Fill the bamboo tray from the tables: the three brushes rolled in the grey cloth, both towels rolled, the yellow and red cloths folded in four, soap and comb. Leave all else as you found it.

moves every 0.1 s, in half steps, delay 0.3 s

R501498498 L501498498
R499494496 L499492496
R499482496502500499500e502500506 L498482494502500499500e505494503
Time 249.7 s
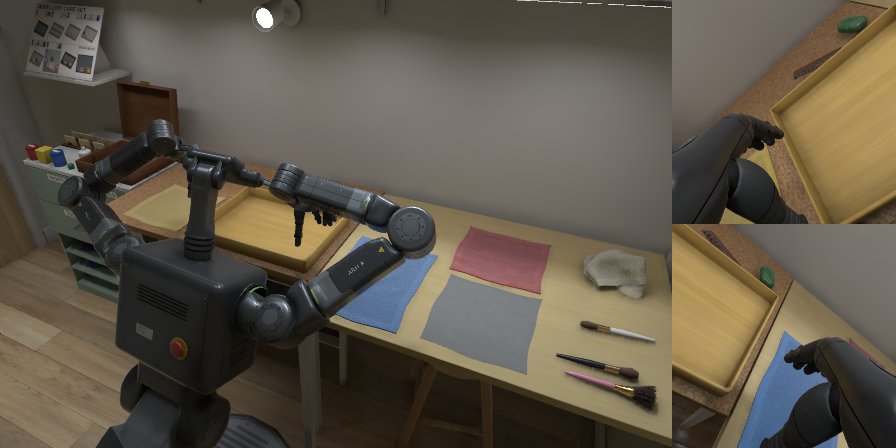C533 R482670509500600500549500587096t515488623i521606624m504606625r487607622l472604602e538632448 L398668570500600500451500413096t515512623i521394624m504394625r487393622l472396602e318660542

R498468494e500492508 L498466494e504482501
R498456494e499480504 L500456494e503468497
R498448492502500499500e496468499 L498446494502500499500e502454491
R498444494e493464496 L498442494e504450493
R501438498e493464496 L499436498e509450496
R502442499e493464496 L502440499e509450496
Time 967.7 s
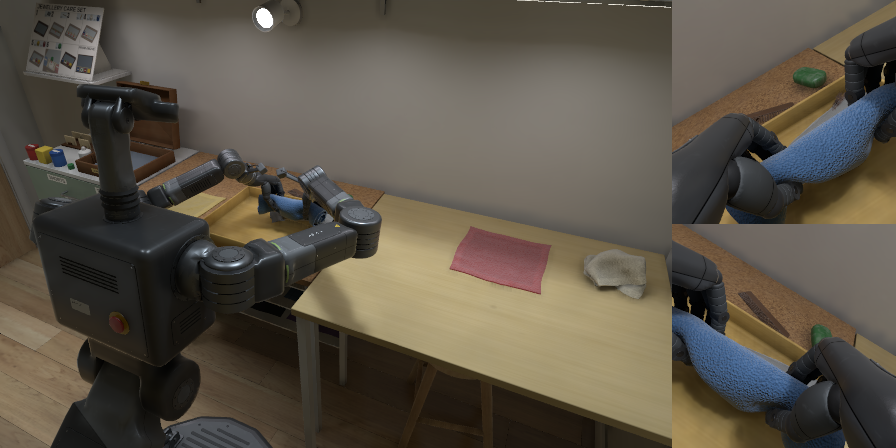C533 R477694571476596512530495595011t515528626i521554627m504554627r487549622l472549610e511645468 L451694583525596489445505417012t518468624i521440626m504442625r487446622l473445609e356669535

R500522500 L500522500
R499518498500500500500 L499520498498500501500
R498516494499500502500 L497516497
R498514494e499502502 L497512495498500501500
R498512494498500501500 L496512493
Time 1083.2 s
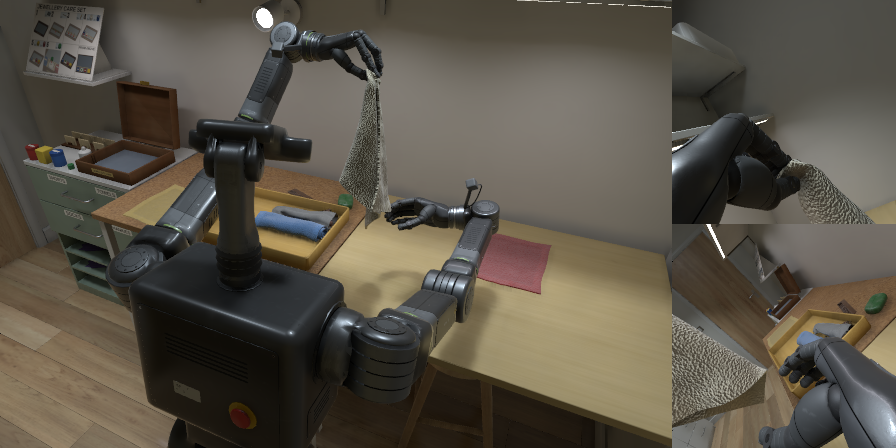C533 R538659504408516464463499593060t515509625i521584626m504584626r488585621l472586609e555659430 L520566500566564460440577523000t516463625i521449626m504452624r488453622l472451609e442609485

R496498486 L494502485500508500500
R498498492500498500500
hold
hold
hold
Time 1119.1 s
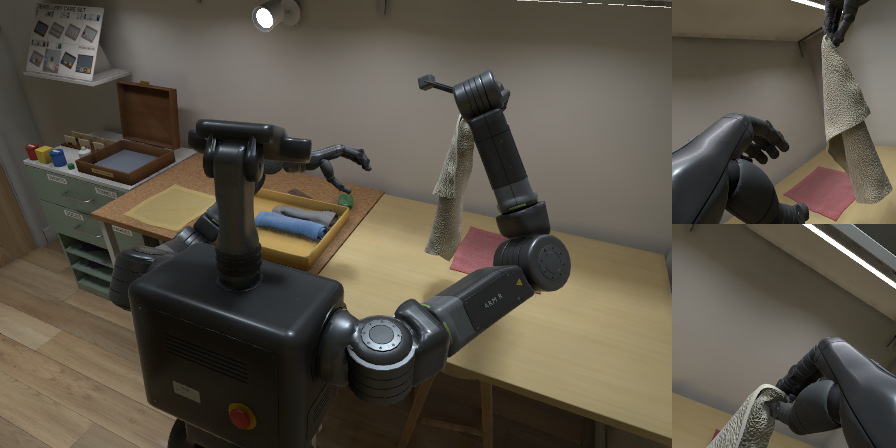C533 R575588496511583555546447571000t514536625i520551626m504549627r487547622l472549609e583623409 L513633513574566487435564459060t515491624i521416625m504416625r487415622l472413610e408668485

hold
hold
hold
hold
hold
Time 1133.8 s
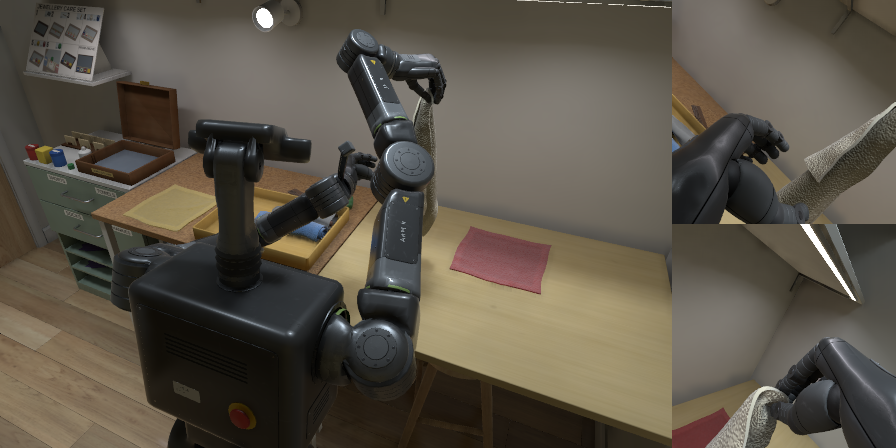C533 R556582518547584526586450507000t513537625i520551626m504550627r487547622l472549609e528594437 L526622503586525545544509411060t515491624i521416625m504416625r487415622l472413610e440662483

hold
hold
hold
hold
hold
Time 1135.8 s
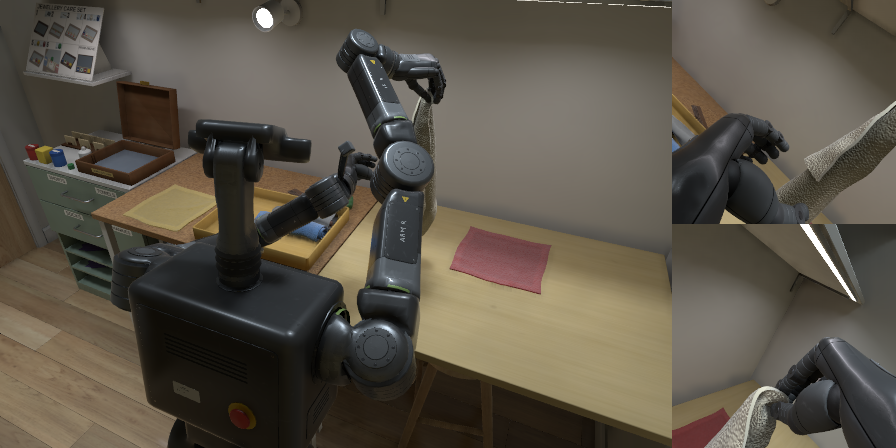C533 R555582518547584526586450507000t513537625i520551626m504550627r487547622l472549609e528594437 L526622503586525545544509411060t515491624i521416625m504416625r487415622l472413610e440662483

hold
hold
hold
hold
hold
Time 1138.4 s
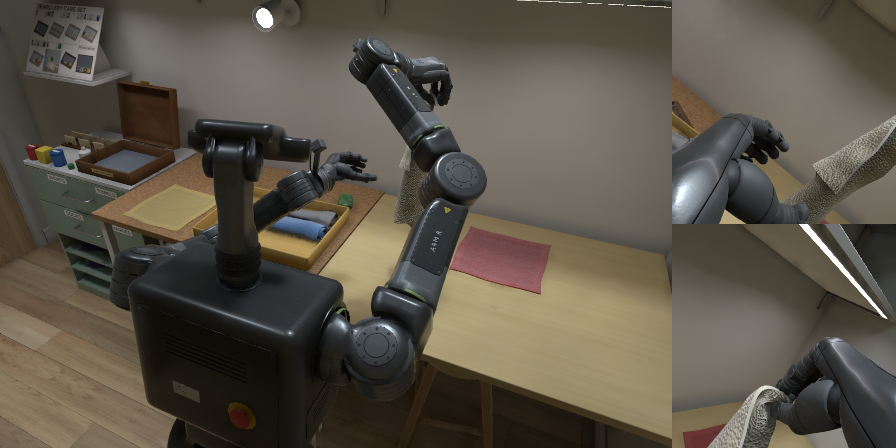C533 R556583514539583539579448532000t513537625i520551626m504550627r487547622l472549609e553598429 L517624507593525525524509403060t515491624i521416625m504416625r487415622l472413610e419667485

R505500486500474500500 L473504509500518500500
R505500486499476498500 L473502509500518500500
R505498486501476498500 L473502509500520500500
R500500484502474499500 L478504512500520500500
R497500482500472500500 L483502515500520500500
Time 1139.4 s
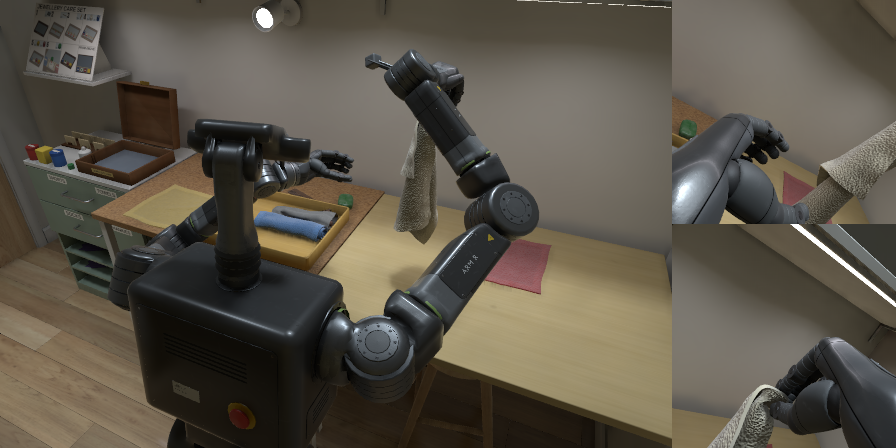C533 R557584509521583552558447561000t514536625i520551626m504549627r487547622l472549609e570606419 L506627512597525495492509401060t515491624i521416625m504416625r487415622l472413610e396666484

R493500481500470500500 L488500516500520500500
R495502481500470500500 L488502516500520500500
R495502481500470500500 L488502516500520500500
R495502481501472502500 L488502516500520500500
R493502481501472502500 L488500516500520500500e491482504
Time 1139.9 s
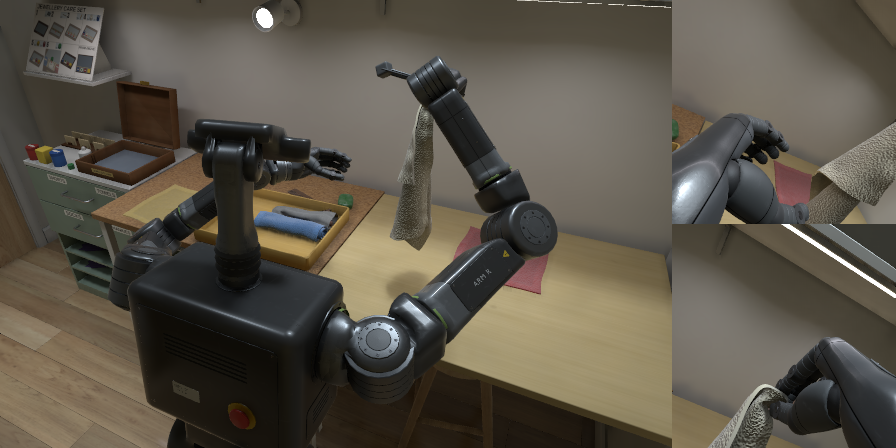C533 R555585505507583556541447574000t514536625i520551626m504549626r487547622l472549609e577612414 L503628515594525478475509404060t515491624i521416625m504416625r487415622l472413610e388661484

R494502483500472500500 L488502516500520500500
R494500483500470500500 L489500515500520500500
R490500484500470500500 L497500511500520500500
R483502484500470500500 L506498507500520500500
R480502485500470500500 L512500505500520500500
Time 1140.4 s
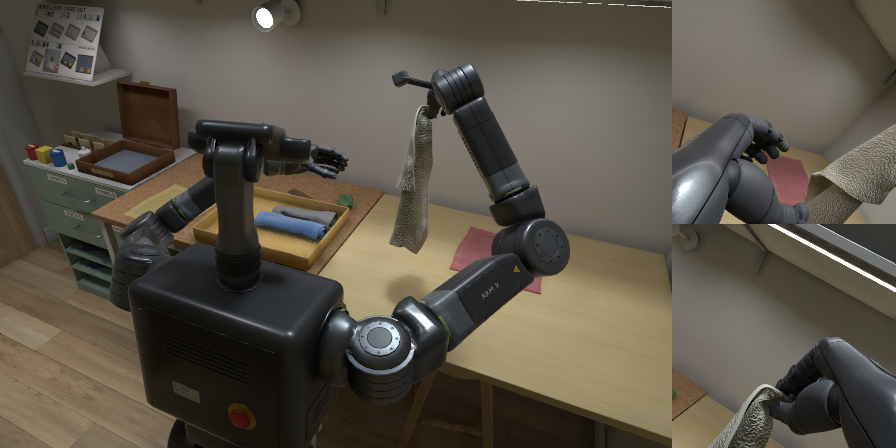C533 R552586501493583556522447582000t514536625i520551626m504549626r487547622l472549609e581617410 L500629519589525462459509409060t515491624i521416625m504416625r487415622l472413610e385657485

R480500485500468500500 L514498507502520499500
R480500487500468500500 L514500507502520499500
R480502487500470500500 L512498507500520500500e538494511
R478502487500470500500 L512500505500518500500
R478502485500470500500 L512498505500518500500
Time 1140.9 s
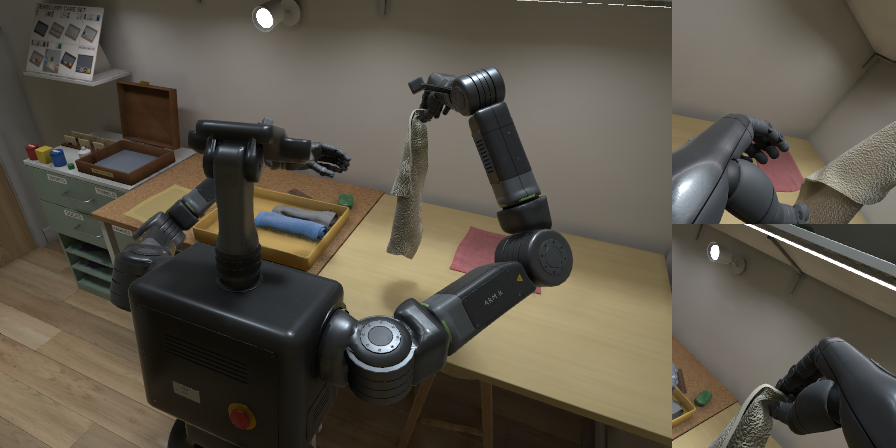C533 R548587498478583552497447585000t514536625i520551626m504549626r487547622l472549609e583621409 L502629522580525446443509419060t515491624i521416625m504416625r487415622l472413610e395659487

R478500485500470500500 L514500505500520500500
R480502487498470501500 L512498507500520500500
R480502487498468501500 L512500507500518500500
R478502487500470500500 L512498507500518500500
R476500488500470500500 L512500507500520500500
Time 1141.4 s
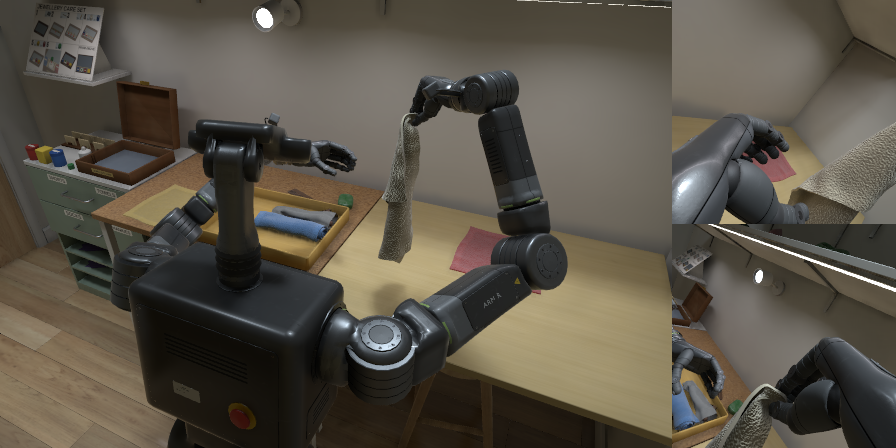C533 R543587495467583545478447582000t515536625i520551626m504548626r487547622l472549609e582623411 L504629523571525435431509428060t515491624i521416625m504416625r487415622l472413610e402657489

R479500489500470500500 L513498503502520499500
R481500490500472500500 L517498495502516499500
R484502494500476500500 L522498488500512500500
R483502496500476500500 L523500486500510500500
R483500496500476500500 L523500484500510500500
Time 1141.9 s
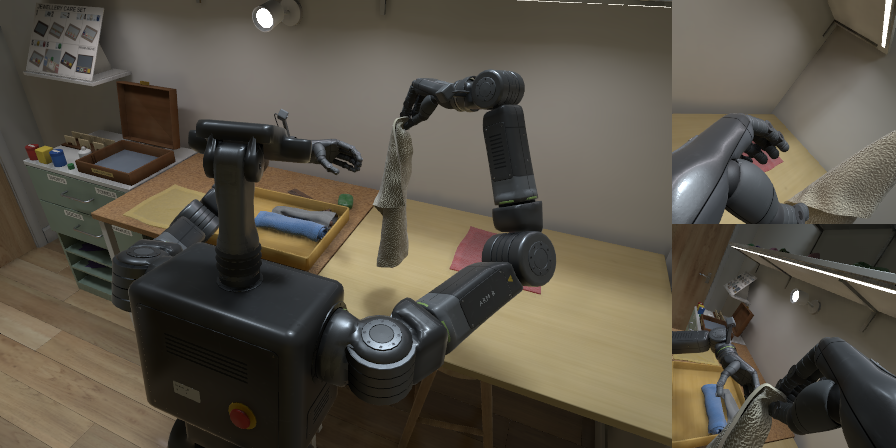C533 R537588492455583533456447572000t515536625i520551626m504548626r487547622l472549609e578624416 L507630525558525423419510442060t515491624i521416625m504416625r487415622l472413610e416651491

R483500496500478500500 L523500484500510500500
R484500496500478500500 L523498486500510500500
R485500498500478500500 L523500486500510500500
R485500498500476500500 L523498486500512500500
R483500496500476500500 L523498484500512500500
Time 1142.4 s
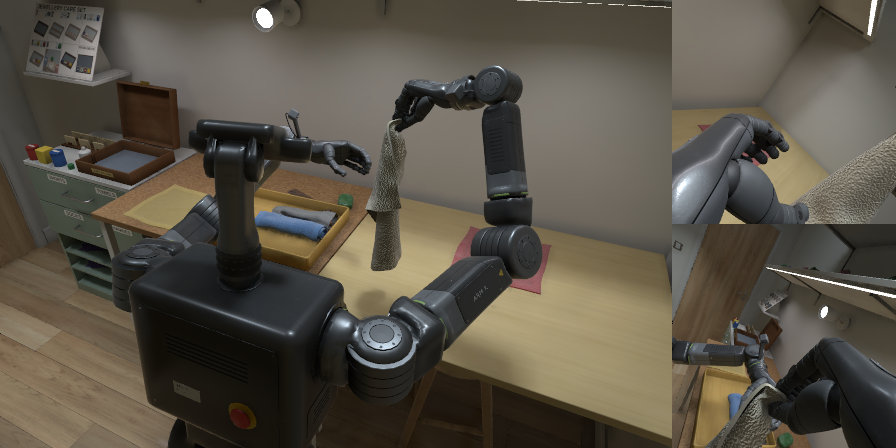C533 R533589491450583524442447562000t515536625i520551626m504548626r487547622l472549609e574624421 L513630521551525418414510450060t515491624i521416625m504416625r487415622l472413610e424649491

R483500496500478500500e485482512 L525498483502510499500
R483502496500478500500e486482510 L523500484502510499500
R484502496500478500500 L523498484500510500500
R483502498500478500500 L523500484500510500500
R483500498500478500500 L523500486500510500500
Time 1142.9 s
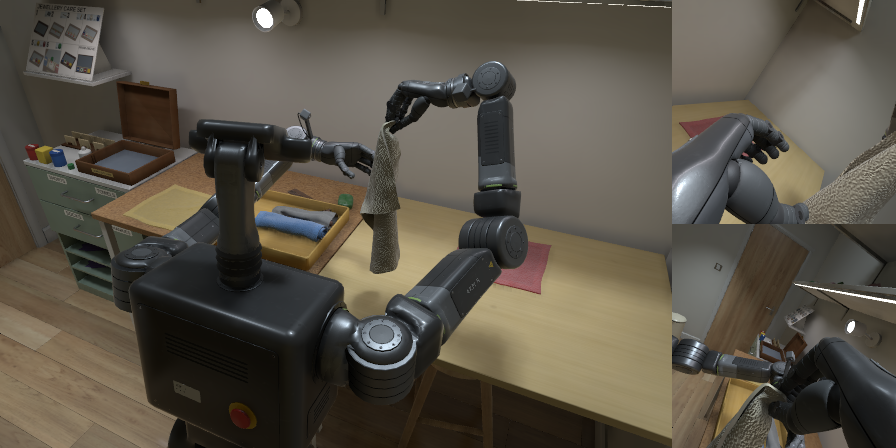C533 R529590491446583514432447551000t515536625i520551626m504548626r487547622l472549609e570622424 L518631518544525413410510457060t515491624i521416625m504416625r487415622l472413610e431646490

R483500496500478500500 L523500486500512500500
R484500496500478500500 L523498484501510502500
R489500497500486500500 L513498486502506501500
L502498491
hold
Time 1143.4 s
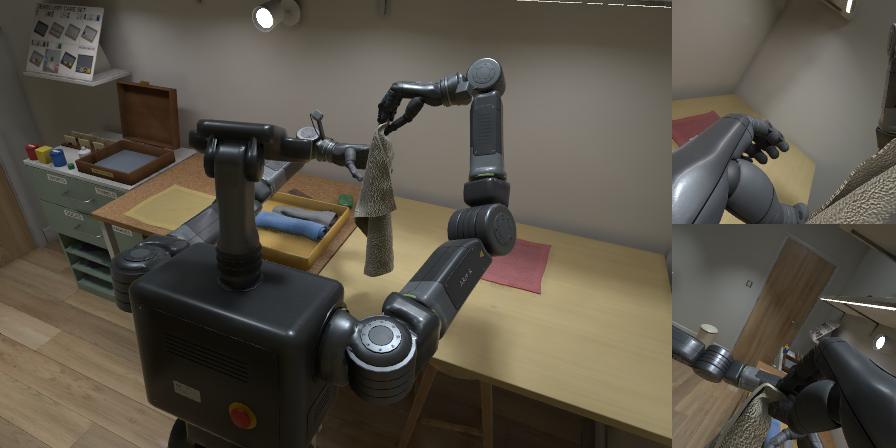C533 R525591490444583504424447537000t516536625i520551626m504548626r487547622l472549609e565618428 L524631515536524410407510466060t515491624i521416625m504416625r487415622l472413610e441639488

hold
hold
hold
hold
L497498495
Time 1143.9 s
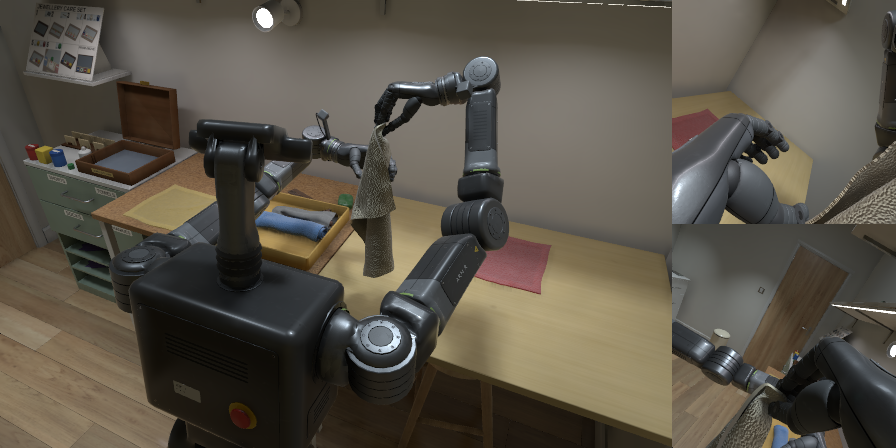C533 R524591490444583500422447532000t516536625i520551626m504548626r487547622l472549609e563617430 L526631514533526409406510469060t515491624i521416625m504416625r487415622l472413610e444636487

L496498493
hold
hold
hold
hold
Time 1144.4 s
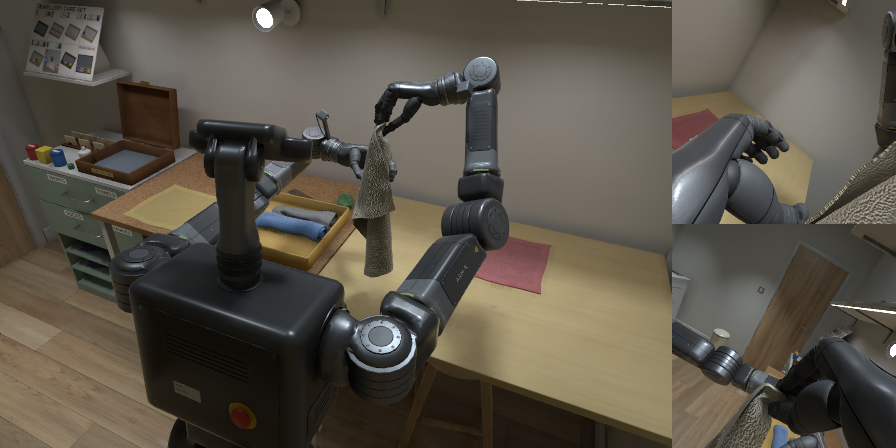C533 R524591490444583501422447533000t516536625i520551626m504548626r487547622l472549609e563617430 L526631514533526409406510468060t515491624i521416625m504416625r487415622l472413610e444637487

hold
hold
hold
hold
hold
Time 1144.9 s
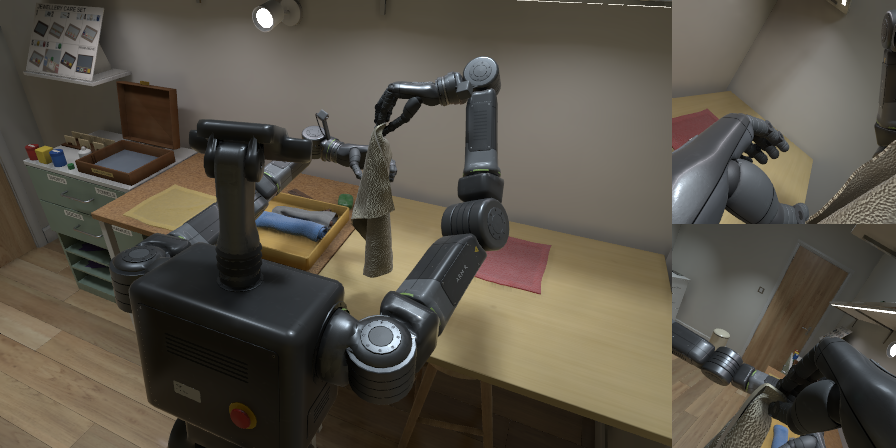C533 R524591490444583501422447533000t516536625i520551626m504548626r487547622l472549609e563617430 L526631514533526409406510468060t515491624i521416625m504416625r487415622l472413610e444637487

hold
hold
hold
hold
hold
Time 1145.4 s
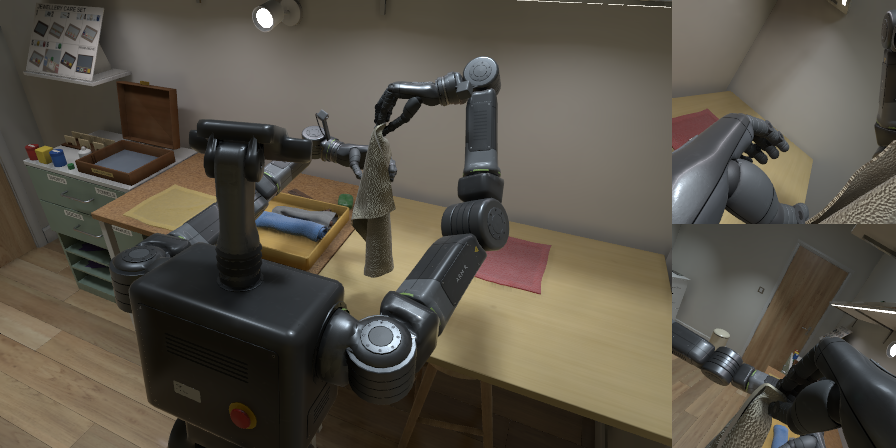C533 R524591490444583501422447533000t516536625i520551626m504548626r487547622l472549609e563617430 L526631514533526409406510468060t515491624i521416625m504416625r487415622l472413610e444637487

hold
hold
hold
hold
hold
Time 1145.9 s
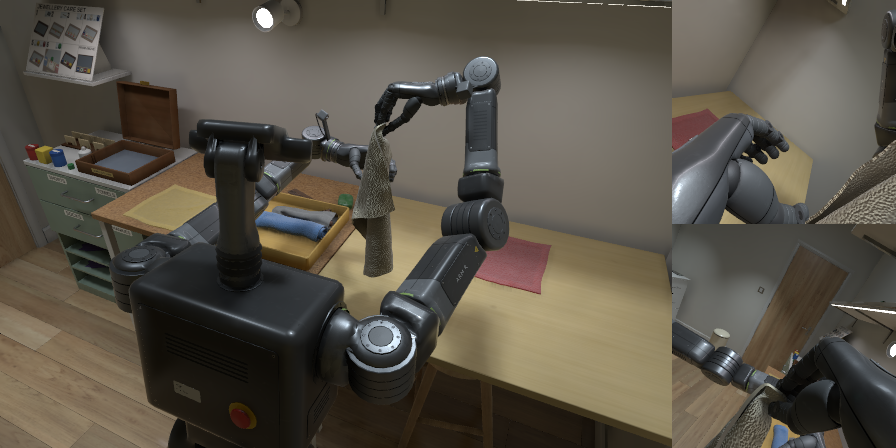C533 R524591490444583501422447533000t516536625i520551626m504548626r487547622l472549609e563617430 L526631514533526409406510468060t515491624i521416625m504416625r487415622l472413610e444637487

hold
hold
hold
hold
hold
hold
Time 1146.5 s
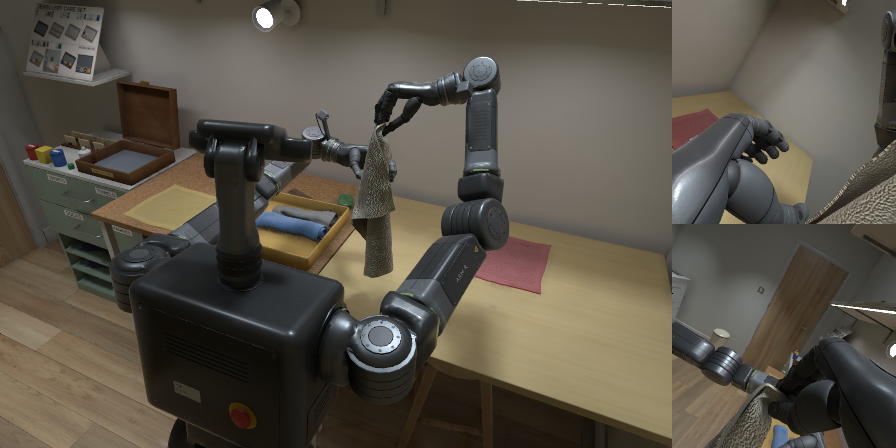C533 R524591490444583501422447533000t516536625i520551626m504548626r487547622l472549609e563617430 L526631514533526409406510468060t515491624i521416625m504416625r487415622l472413610e444637487

hold
hold
hold
hold
hold
hold
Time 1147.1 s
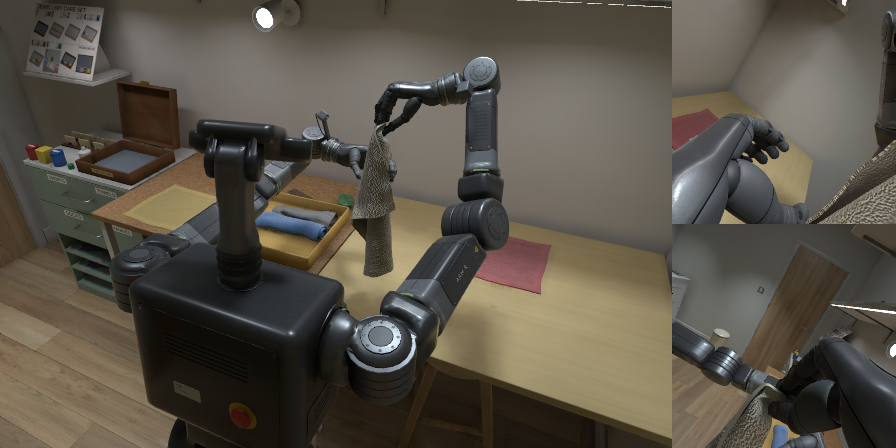C533 R524591490444583501422447533000t516536625i520551626m504548626r487547622l472549609e563617430 L526631514533526409406510468060t515491624i521416625m504416625r487415622l472413610e444637487

hold
hold
hold
hold
hold
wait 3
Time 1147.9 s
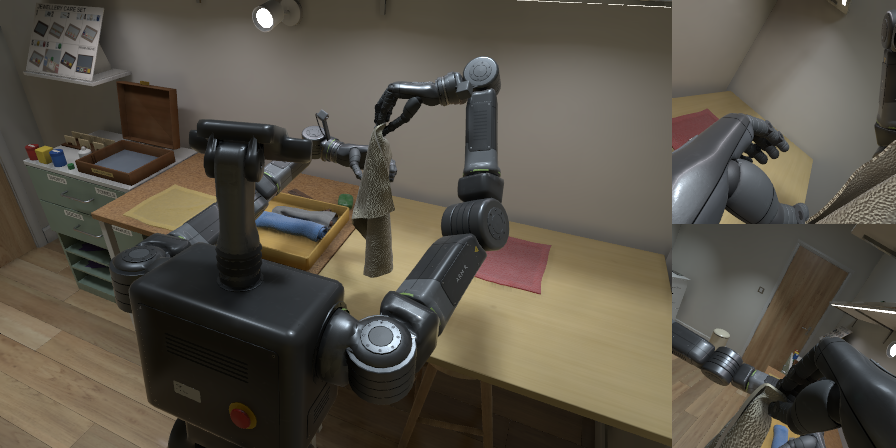C533 R524591490444583501422447533000t516536625i520551626m504548626r487547622l472549609e563617430 L526631514533526409406510468060t515491624i521416625m504416625r487415622l472413610e444637487

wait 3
L495498497
R499498498500502500500 L493498498
R501496498500504500500 L492496500500498500500
R503496497500506500500 L492496500
R503496497500508500500 L489498499500496500500
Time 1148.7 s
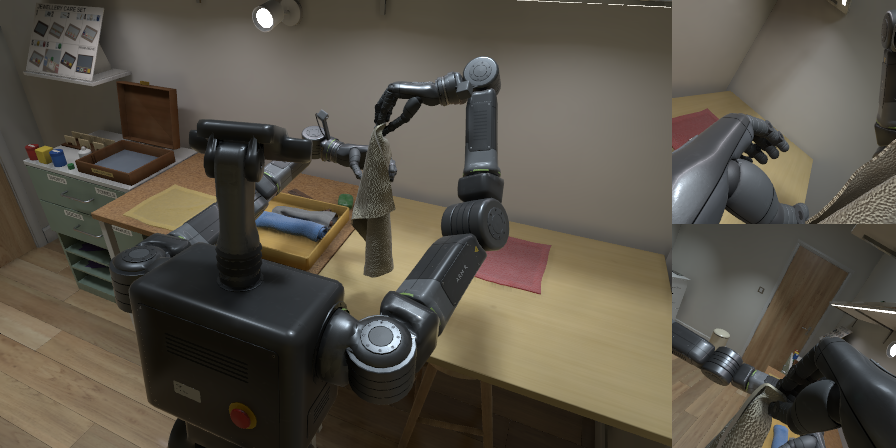C533 R524591490444583501422447533000t516536625i520551626m504548626r487547622l472549609e563617430 L526631514533526409406510468060t515491624i521416625m504416625r487415622l472413610e444637487

R504498499500508500500 L487498499499496498500
R506496498500510500500 L486498502499494498500
R506496498500512500500 L485496504500494500500
R508496498502514499500 L485496504500494500500
R508496498502514499500 L483496505500494500500
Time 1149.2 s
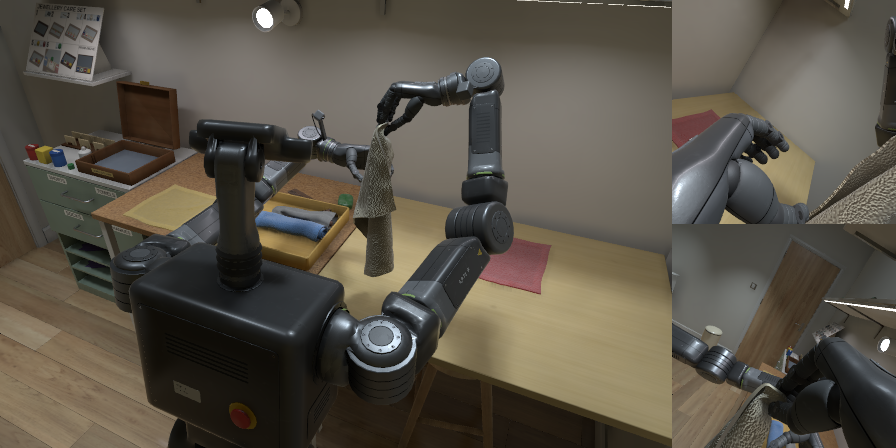C533 R526591490444583504424447538000t516536625i520551626m504548626r487547622l472549609e565618428 L523631515536525410407510465060t515491624i521416625m504416625r487415622l472413610e439641489

R510494497500516500500 L483498505500492500500
R510496499500518500500 L479498507500492500500
R510496499500518500500 L477496508500492500500e470506506
R512496499500520500500 L475496508500490500500
R512494499500520500500 L475496508500490500500
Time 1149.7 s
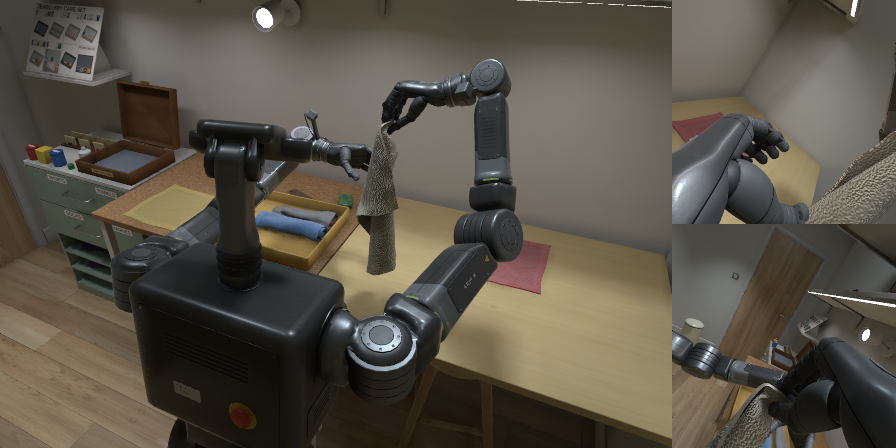C533 R528590491445583512430447547000t515536625i520551626m504548626r487547622l472549609e569620425 L520631517541525412409510460060t515491624i521416625m504416625r487415622l472413610e433645490

R515494500500522500500 L474496511500490500500
R515494500500524500500 L474496511500490500500
R516496500500524500500 L472496511500488500500
R516494500500526500500 L470496512500488500500
R516494500500526500500 L470496512500488500500
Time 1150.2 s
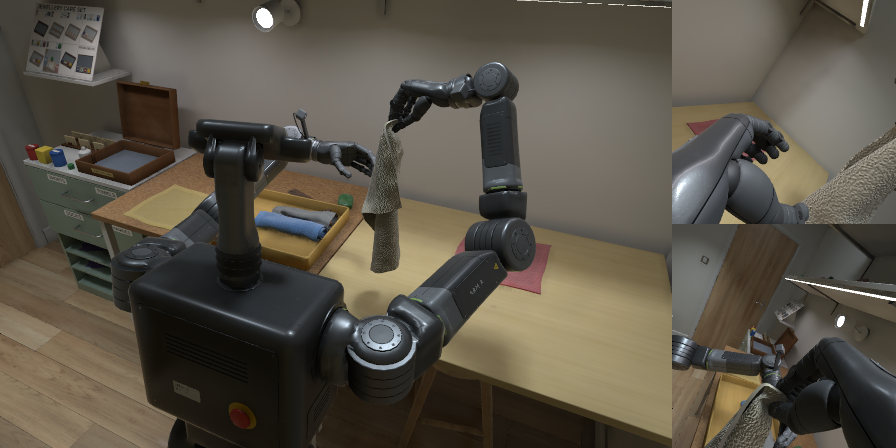C533 R532589492448583520438447558000t515536625i520551626m504548626r487547622l472549609e573622422 L515630520548525416412509453060t515491624i521416625m504416625r487415622l472413610e426647491

R516494500500528500500 L470496512500486500500
R517494502500528500500 L473496507500484500500
R517492504502528499500e519496477 L476496502499482498500
R516492504502528499500 L480496495499482498500
R516494504500530500500 L481494490500480500500
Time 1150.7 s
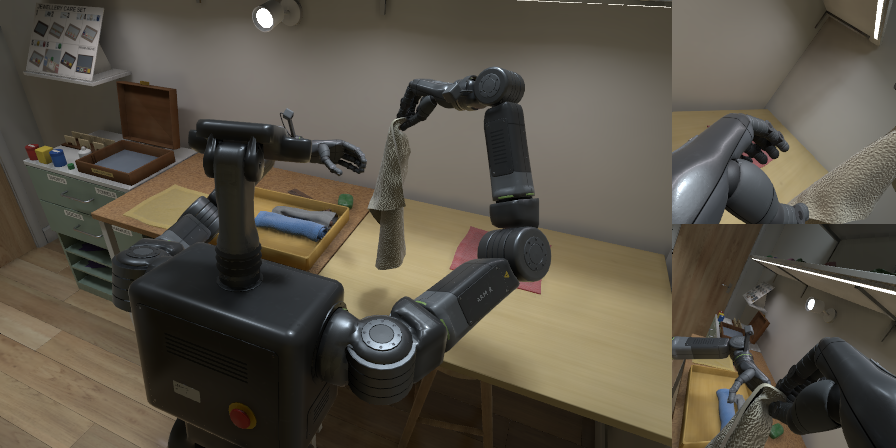C533 R536589493454583531453447571000t515536625i520551626m504548626r487547622l472549609e578623417 L508630524557525422418509444060t515491624i521416625m504416625r487415622l472413610e417651491

R516494506500532500500 L482494486500478500500
R518492508500532500500 L482496486500478500500
R518492508500532500500 L482496488500478500500
R518492508500532500500 L482496488500478500500e449502488
R517494508500532500500 L482498488500478500500e447498487
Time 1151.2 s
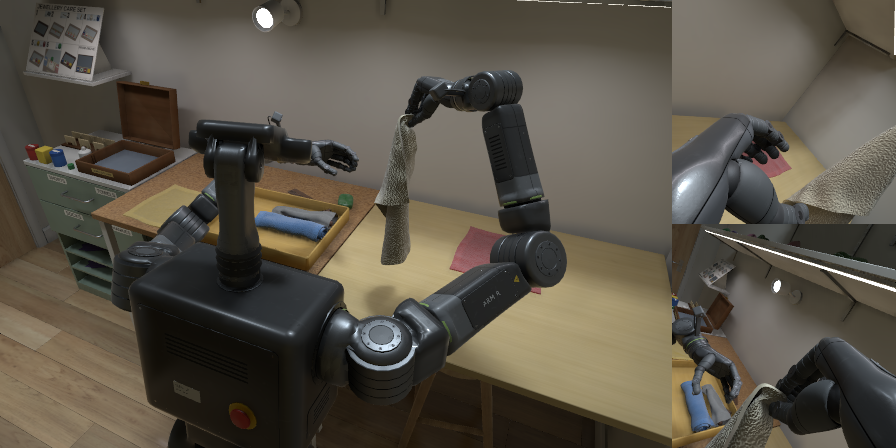C533 R541588495463583542472447580000t515536625i520551626m504548626r487547622l472549609e581622411 L504630523570525433429510430060t515491624i521416625m504416625r487415622l472413610e405656490

R517492508502532499500 L482496486500478500500
R518494508502532499500 L484496486500476500500
R518492508500532500500 L486496485500476500500
R515494511500532500500 L492494484500478500500
R509492512500532500500 L499494480500482500500
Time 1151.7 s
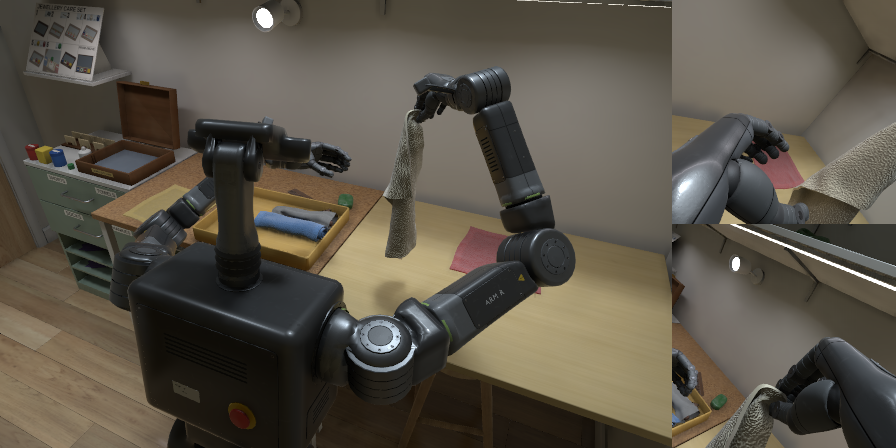C533 R547586498478583552497447584000t515536625i520551626m504548626r487547622l472549609e583619408 L500629521582525449445509417060t515491624i521416625m504416625r487415622l472413610e389657486

R505494513500534500500 L505492478500482500500
R505492511500534500500 L504492476500482500500
R507492511500532500500 L504492476500482500500
R507494513500532500500 L504492476500482500500e489492499
R507494513500532500500 L506494476500482500500e498498501
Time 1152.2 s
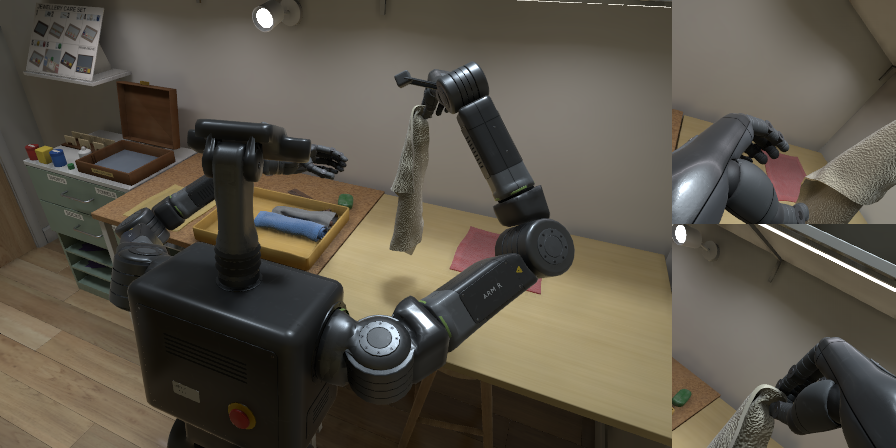C533 R550585501491583555519447583000t514536625i520551626m504548626r487547622l472549609e582615409 L500628518589525463459509409060t515491624i521416625m504416625r487415622l472413610e383654484

R505494513499532498500 L506494476500482500500e502504501
R507492511501530498500 L507494478500484500500
R507492511502530499500 L505492478500484500500
R507494511500530500500e477476514 L507492478500484500500
R505494511500528500500 L509494479500484500500
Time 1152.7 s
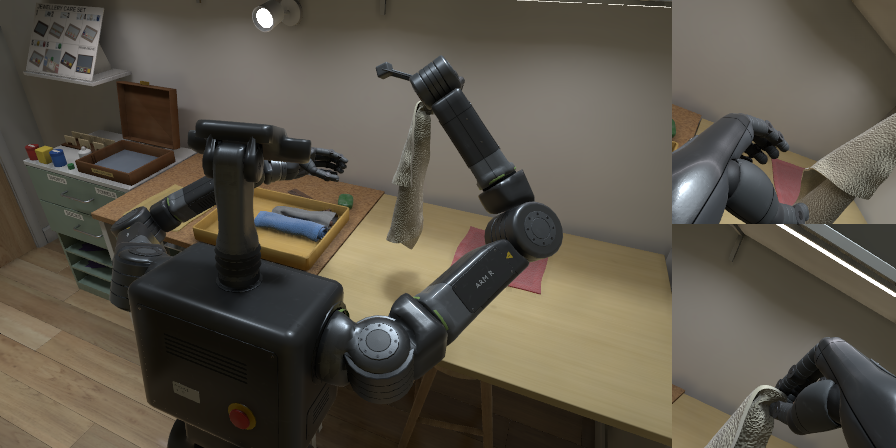C533 R553584505508583555542447574000t514537625i520551626m504548626r487547622l472549609e576609414 L501627512594525478475509404060t515491624i521416625m504416625r487415622l472413610e381654484

R503494510500526500500 L514494482500488500500
R500496508500526500500 L516494483500490500500
R500496508500524500500 L519494485500492500500
R500496506500524500500 L519494485500492500500
R502496506500522500500 L519494485500492500500
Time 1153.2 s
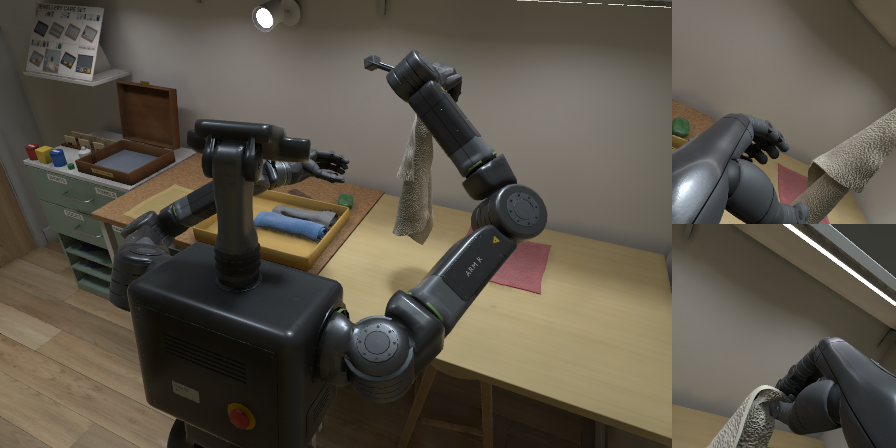C533 R554583508519583552557447563000t514537625i520551626m504548626r487547622l472549609e572605417 L503626509596525488486509401060t515491624i521416625m504416625r487415622l472413610e385657485

R500496506500522500500 L519494485500492500500
R502496506500520500500 L517494485500492500500
R499496504500520500500 L515494486500492500500
R501496504500518500500 L513494488500492500500
R501496504500518500500 L513494488500494500500
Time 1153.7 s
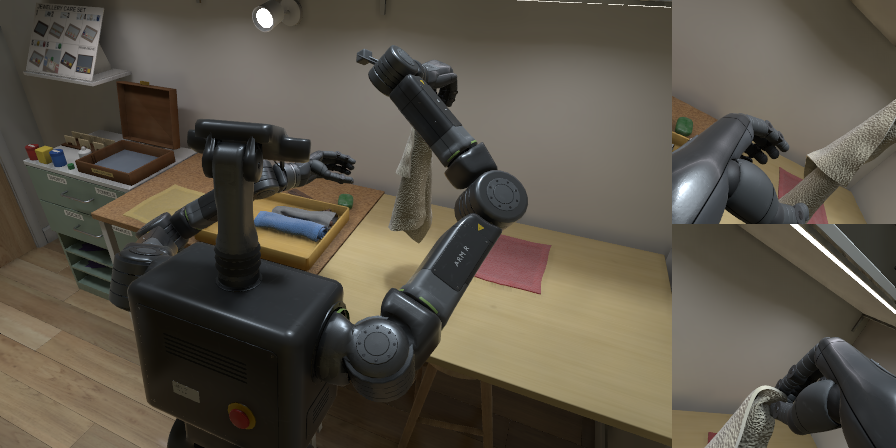C533 R555583510529583547568447550000t514537625i520551626m504548626r487547622l472549609e565601422 L508625506597525495493509401060t515491624i521416625m504416625r487415622l472413610e393659486

R501496504502516499500 L513494488500494500500
R499496502502516499500 L513496488500494500500
R499496502499514498500 L512496489
R501496502500512500500 L510496491500496500500
R501496502500510500500 L508496492502496499500
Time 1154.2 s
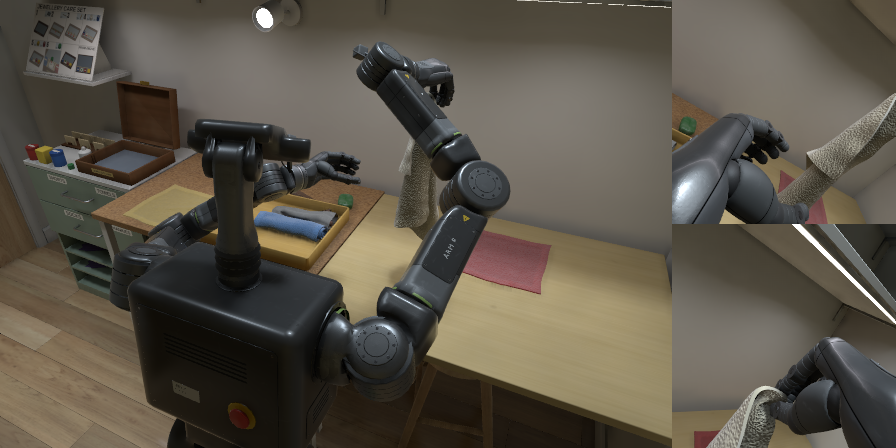C533 R555583512536583543575447539000t514537625i520551626m504549626r487547622l472549609e558598426 L511624504597525501499509400060t515491624i521416625m504416625r487415622l472413610e400660487

R501496502500510500500 L508498492500496500500
R501496502500508500500 L506496492500496500500
R500498500500508500500 L506496492e509494504
R500498500502506499500
R500498500502504499500 L505496495500498500500
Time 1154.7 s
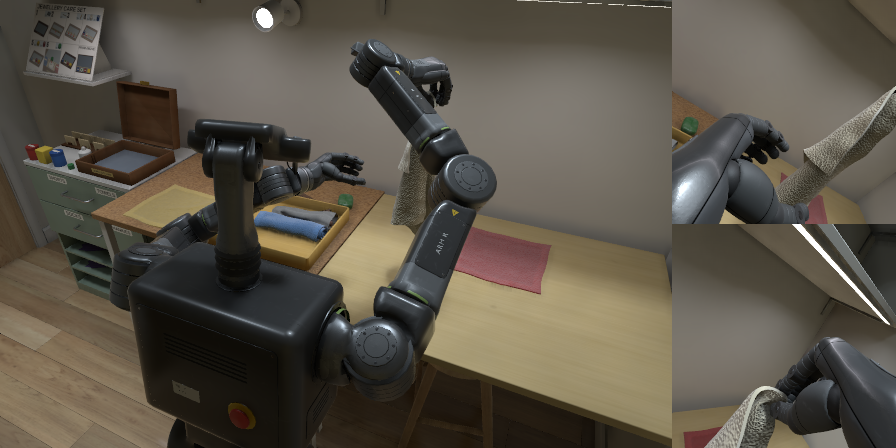C533 R556582513540583539579447532000t514537625i520551626m504549626r487547622l472549609e553597428 L513624502597525504502509400060t515491624i521416625m504416625r487415622l472413610e405660488

hold
R501496498500502500500
hold
hold
R499498496
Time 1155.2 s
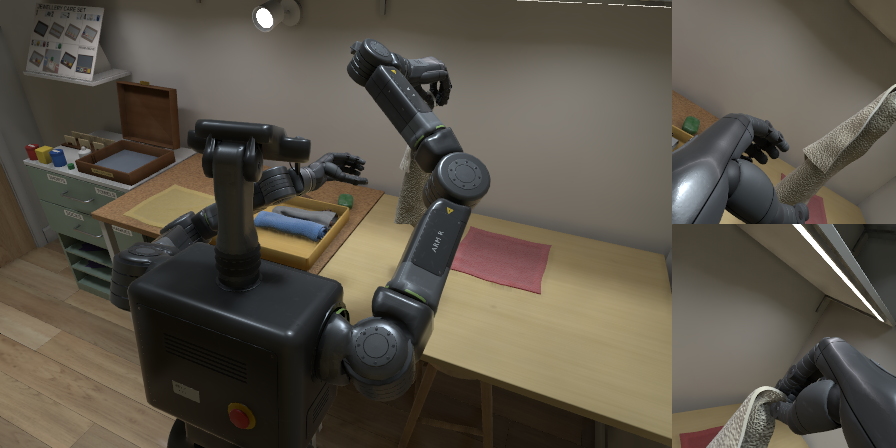C533 R556582514542583538580447529000t514537625i520551626m504549626r487547622l472549609e551596429 L514624501597525506504509400060t515491624i521416625m504416625r487415622l472413610e407659489

hold
hold
hold
hold
L502498499
L504498499
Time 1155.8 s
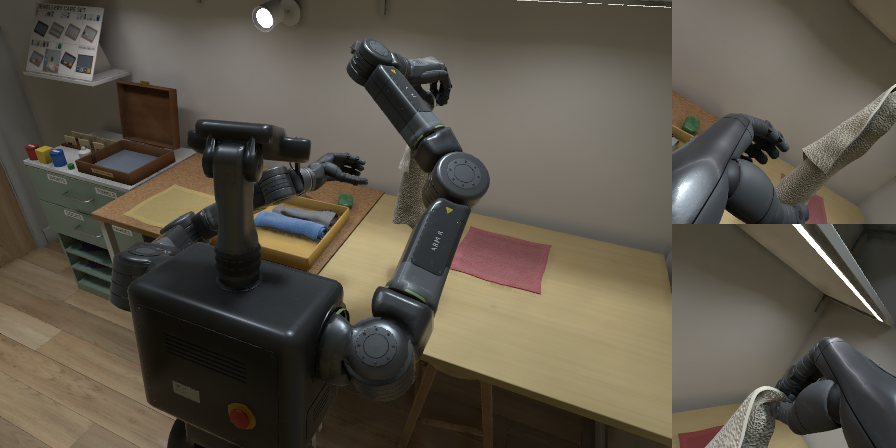C533 R556582513542583537580447529000t514537625i520551626m504549626r487547622l472549609e551596430 L514624501597525506504509400060t515491624i521416625m504416625r487415622l472413610e407659489

hold
hold
hold
hold
hold
